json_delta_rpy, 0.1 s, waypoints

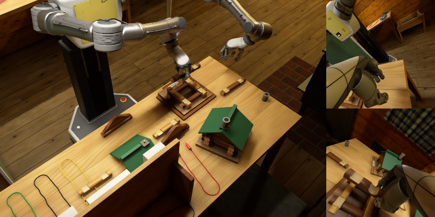R 540 165 170, 0 0 -100, 100 -4 0, 20, tips 16 33 134, 25 69 135, 7 69 135, -11 47 60. L 583 480 119, 0 0 -100, 86 51 0, 36, tips 14 -24 134, 26 -77 135, 7 -77 135, -11 -43 71. Base. Camera 1281 -606 1194, -48 42 -77, 66 75 0

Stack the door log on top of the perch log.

{"right": {"position": {"x": -21.5, "y": -1.8, "z": -25.9}, "rotation": {"roll": 0.0, "pitch": -0.1, "yaw": -0.4}, "grip": 0.05, "thumb": {"thumb_x": 0.0, "thumb_y": 31.2, "thumb_z": -12.1}, "index": {"index_x": -2.2, "index_y": -17.9, "index_z": -6.9}, "middle": {"middle_x": -1.5, "middle_y": -15.7, "middle_z": -6.8}, "ring": {"ring_x": 0.0, "ring_y": 0.1, "ring_z": 0.0}}, "left": {"position": {"x": -0.3, "y": 0.0, "z": -0.1}, "rotation": {"roll": -0.1, "pitch": -0.2, "yaw": -0.5}, "thumb": {"thumb_x": 0.2, "thumb_y": 0.0, "thumb_z": -0.2}, "index": {"index_x": 0.0, "index_y": -0.7, "index_z": 0.5}, "ring": {"ring_x": 0.0, "ring_y": 0.0, "ring_z": 0.1}}, "base": {"forward": -0.4, "left": -0.1, "turn_left": 0.0}}
